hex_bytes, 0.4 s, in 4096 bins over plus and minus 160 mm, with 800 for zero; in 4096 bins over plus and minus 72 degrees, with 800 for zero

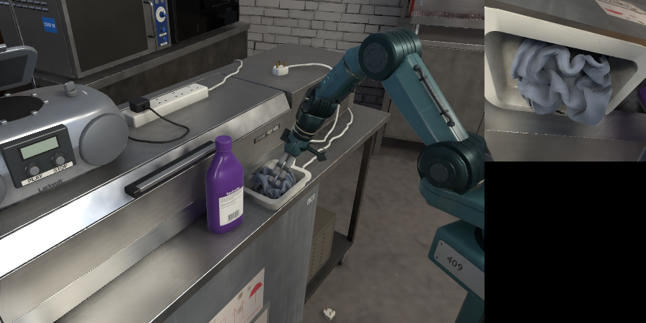R 111 584 919, -35 93 14, -38 0 -93, 106, tips 0 -83 109, 10 83 111, -10 82 111. Camera 670, 0 52 85, 100 0 0

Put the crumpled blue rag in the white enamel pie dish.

78982553B800800800000800800800800800800800800800
